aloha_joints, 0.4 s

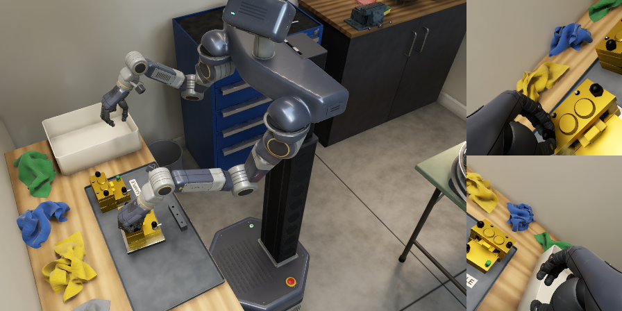R joints 81 44 -57 115 47 -93 3, 430 -367 237, 0 0 -100, 100 0 0, 29, tips 15 25 124, 24 69 125, 6 68 125, -10 40 66, -21 39 59. L joints -54 29 46 92 -15 -76 -11, 526 36 118, 0 0 -100, -96 26 0, 10, tips 16 -34 124, 24 -57 125, 7 -59 125, -10 -41 57, -21 -40 52. Torso joints 645. Base. Camera 638 915 1272, -34 -62 -71, -88 48 0
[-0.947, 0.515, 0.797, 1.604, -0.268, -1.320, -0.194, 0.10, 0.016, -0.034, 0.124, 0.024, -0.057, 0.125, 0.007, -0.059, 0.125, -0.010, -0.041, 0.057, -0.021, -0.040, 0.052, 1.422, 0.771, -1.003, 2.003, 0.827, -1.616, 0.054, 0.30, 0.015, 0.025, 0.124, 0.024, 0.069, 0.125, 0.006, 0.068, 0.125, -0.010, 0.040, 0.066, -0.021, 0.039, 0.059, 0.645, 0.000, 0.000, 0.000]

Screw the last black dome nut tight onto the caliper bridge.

[-0.599, 0.650, 0.693, 1.379, 0.189, -1.633, -1.129, 0.00, 0.015, -0.049, 0.118, 0.023, -0.051, 0.123, 0.006, -0.049, 0.121, -0.010, -0.042, 0.056, -0.021, -0.041, 0.052, 1.424, 0.769, -1.004, 2.002, 0.826, -1.615, 0.051, 0.30, 0.015, 0.024, 0.124, 0.024, 0.069, 0.125, 0.006, 0.069, 0.125, -0.010, 0.040, 0.066, -0.021, 0.039, 0.059, 0.646, 0.000, 0.000, 0.000]
